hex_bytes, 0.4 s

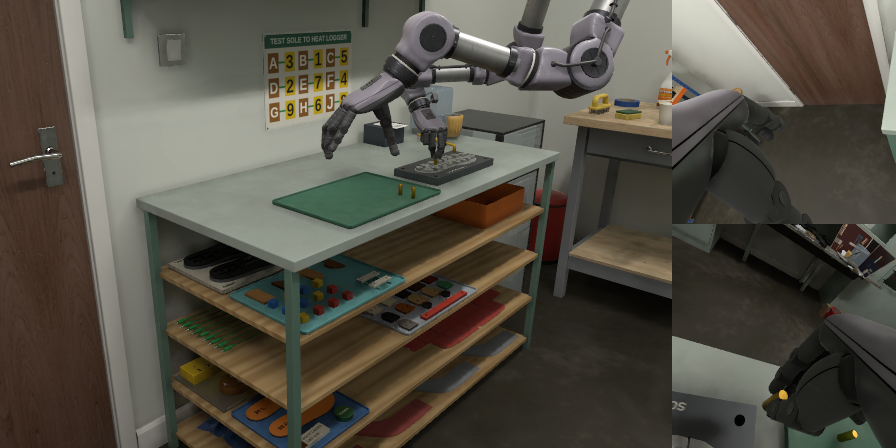R 304 441 1788, 7 100 -1, 47 -4 -88, 4, tips 15 35 125, 21 55 126, 5 54 125, -12 42 59, -27 38 54. L 48 256 1063, 0 100 0, 100 0 5, 96, tips 15 12 123, 26 -105 124, 5 -106 125, -16 -106 122, -40 -102 103. Base. Camera 1389, 0 35 94, 100 -1 0

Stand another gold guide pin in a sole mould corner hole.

85B79598C7F2812800FFF800800800800800800800800800800800800800800800800800800800800800000800800800800800800800800800800800800800800800800800800
